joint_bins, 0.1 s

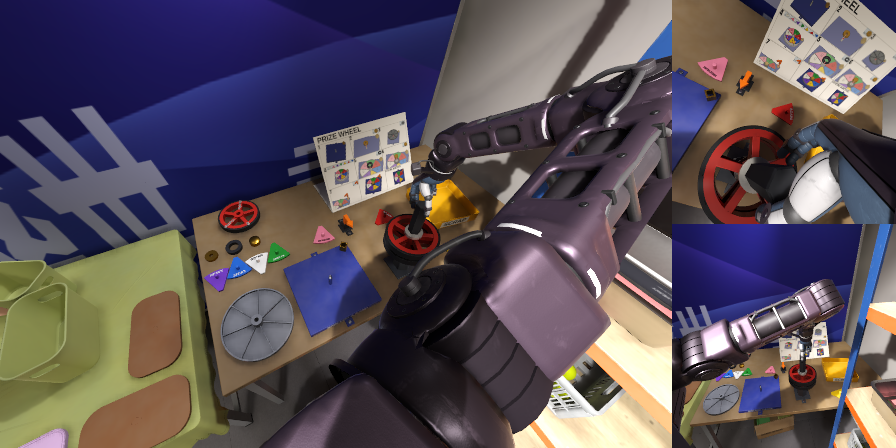R joints 31 113 -71 97 103 -41 25, 238 -549 279, -34 27 -90, 71 -56 -43, 49, tips 12 8 104, 20 70 106, 6 70 105, -9 34 55, -18 32 50. Torso joints 820. Base. Head -48 50. Camera 101 -62 757, 43 -48 -77, -74 -67 0

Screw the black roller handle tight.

137 125 124 125 137 122 79 156 128 128 128 128 128 128 128 128 128 128 128 128 128 128 128 128 128 128 128 128 128
